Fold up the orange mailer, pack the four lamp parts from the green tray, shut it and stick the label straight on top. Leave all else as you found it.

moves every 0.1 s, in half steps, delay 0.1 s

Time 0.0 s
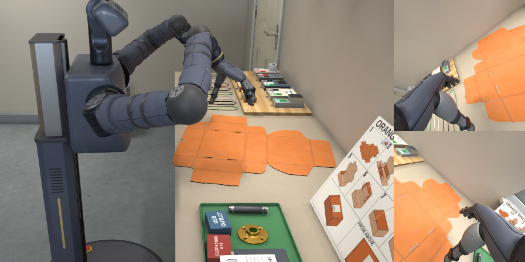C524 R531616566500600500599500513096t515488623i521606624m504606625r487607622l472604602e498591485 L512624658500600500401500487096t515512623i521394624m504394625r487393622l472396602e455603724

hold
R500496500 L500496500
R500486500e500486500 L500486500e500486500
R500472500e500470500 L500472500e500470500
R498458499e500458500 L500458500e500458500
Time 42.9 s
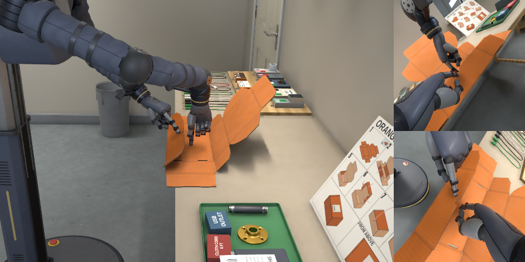C524 R504660585497586449505551586000t533578595i530614620m505540564r490538559l478538554e463580528 L473663615521597490411523539000t532422595i531383618m506460564r490463559l478463555e398615700

Ri502501500 L452476543500506500500i498505502
Ri501500500 L451486551501508503500i498505502
Ri501499500 L457496557502508505500i498504502
Ri501499500 L466506562504506508500i499503501e487438561
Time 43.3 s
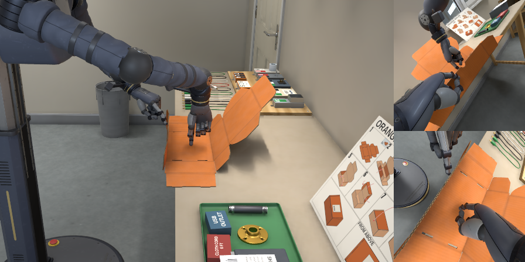C524 R504660585497586449506551586000t533578595i530613620m505540564r490538559l478538554e463580528 L463658624522597489414525545000t532422595i529391621m506460564r490463559l478463555e391605712

L475514567505506510500i500499500
Ri501498501 L482520572505508510500
Ri500498501 L489522575505508510500i501498499
Ri500498501 L496520575505506510500
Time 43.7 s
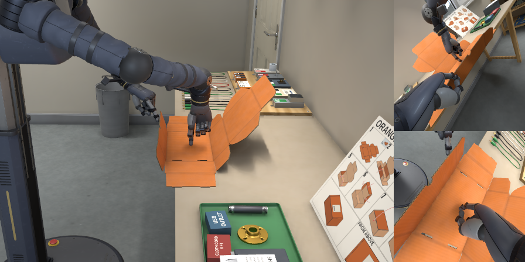C524 R504660585497586449505551586000t533578595i530612620m505540564r490538559l478538554e463580528 L457660637516598491415519549000t532422595i528391622m506460564r490463559l478463555e390595721

Ri500498501 L500518574506504508500
Ri500497501 L501514558504504506500
L503510535502502505500
L503506516
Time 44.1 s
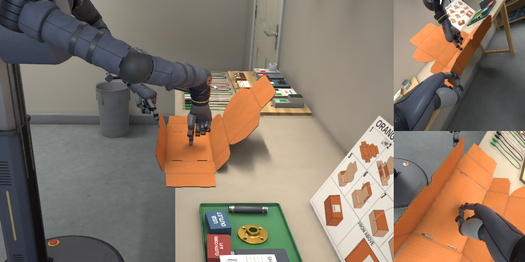C524 R503660585497586449505551586000t533578595i530611621m505540564r490538559l478538554e463580528 L456664653510599493416512553000t532422595i529390621m506460564r490463559l478463555e391583728

Ri500497501
hold
Ri499497501
hold
hold
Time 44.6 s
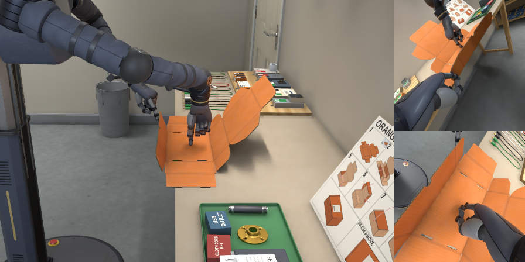C524 R503660585497586449505551586000t533578595i529610621m505540564r490538559l478538554e463581529 L456665655509599494416511553000t532422595i529390621m506460564r490463559l478463555e391581729

Ri499497502
L501500496
hold
hold
R498508493496500501500i500498501 L494504475495492490500
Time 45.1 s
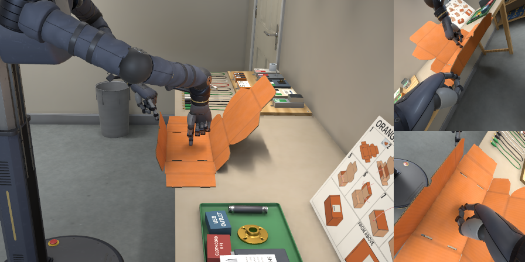C524 R503660585497586449505551586000t533578595i529610622m505540564r490538559l478538554e463581529 L456665655509599494416511553000t532422595i529390621m506460564r490463559l478463555e391581728

R501500498497500501500 L487506451489484477500
R507490498496500501500 L485502433484480471500
R514484496490500499500i499497500 L491498423485480470500e408592424
R517492493i500501499 L497496410487482470500
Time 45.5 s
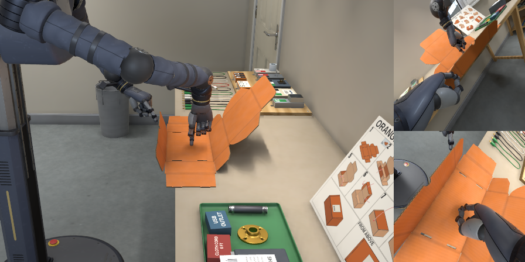C524 R505658585497585447505553585000t533578595i529607623m505540564r490538559l478538554e464580530 L454665641529595486414532539000t532422595i529390621m506460564r490463559l478463555e374598717

R518506491 L503496399489486471500
R511516491 L510498398489488471500
R504520493 L514500403490492473500e439564365
R501516496i500501500 L517500426494496481500e469542399
